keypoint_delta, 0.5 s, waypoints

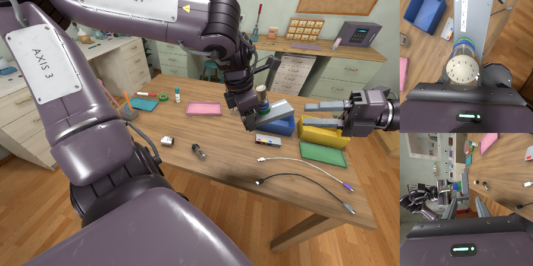R 289 256 322, -85 33 42, 38 93 4, 44. L 147 306 362, 37 93 4, 10 0 -99, 57. Camera 544, 0 71 71, 100 0 0

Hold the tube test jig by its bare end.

R433524532503507500497492499 L499499501500500509502500490
